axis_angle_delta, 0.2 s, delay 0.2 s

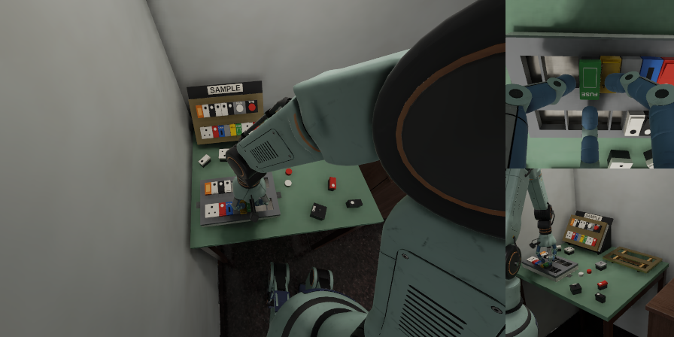R 265 261 71, -1 1 -100, 23 97 1, 35, tips 0 -25 147, 23 13 147, -22 13 147. Base. Camera 42 219 666, 49 7 -87, 13 -99 0

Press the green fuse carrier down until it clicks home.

position: -0.5 -0.9 0.8; rotation: -0.03 0.00 1.00 24.1; gripper: 2.2; thumb: 0.0 0.5 0.0; index: -0.6 -0.3 0.0; middle: 0.5 -0.3 0.0
base: 0.0 0.0 0.0
